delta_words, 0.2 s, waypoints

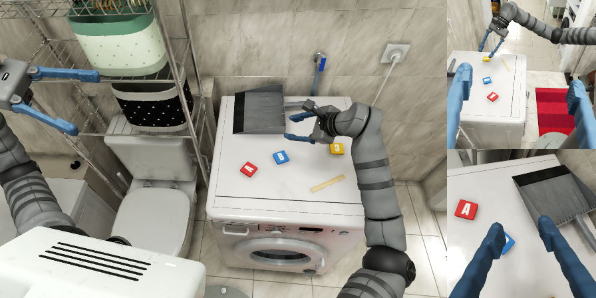R 160 710 562, -49 69 53, 36 -39 85, 45. L -331 398 415, 93 36 -8, -12 11 -99, 124. Camera 923, -7 82 57, 100 9 0

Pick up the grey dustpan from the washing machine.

R left 2 down 52 away 60 tipnear 1 tipright 8 L right 0 tipaway 0
